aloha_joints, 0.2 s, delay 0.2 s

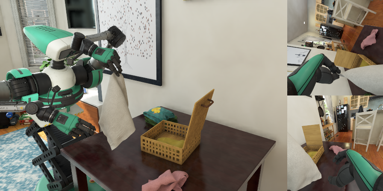R joints 123 80 -109 129 77 -28 71, 520 -131 928, 7 71 -71, 100 0 10, 46, tips 15 16 125, 24 77 126, 6 77 126, -10 41 66, -22 39 59. L joints 156 16 -104 99 79 -100 56, 524 56 1135, 22 60 -77, -97 10 -21, 0, tips 13 -39 125, 25 -48 125, 7 -47 125, -10 -43 56, -22 -42 51. Torso joints 140. Camera 1264 -603 1352, -63 71 -32, 75 66 -3
[2.727, 0.279, -1.812, 1.721, 1.379, -1.750, 0.975, 0.00, 0.013, -0.039, 0.125, 0.025, -0.048, 0.125, 0.007, -0.047, 0.125, -0.010, -0.043, 0.056, -0.022, -0.042, 0.051, 2.142, 1.393, -1.903, 2.245, 1.346, -0.487, 1.234, 0.48, 0.015, 0.016, 0.125, 0.024, 0.077, 0.126, 0.006, 0.077, 0.126, -0.010, 0.041, 0.066, -0.022, 0.039, 0.059, 0.140]

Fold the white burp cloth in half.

[2.727, 0.279, -1.812, 1.721, 1.379, -1.750, 0.975, 0.00, 0.017, -0.060, 0.117, 0.021, -0.039, 0.122, 0.005, -0.040, 0.121, -0.011, -0.042, 0.056, -0.022, -0.042, 0.051, 2.142, 1.412, -1.899, 2.240, 1.389, -0.490, 1.183, 0.48, 0.015, 0.016, 0.124, 0.024, 0.077, 0.125, 0.006, 0.077, 0.126, -0.010, 0.040, 0.066, -0.021, 0.039, 0.059, 0.140]
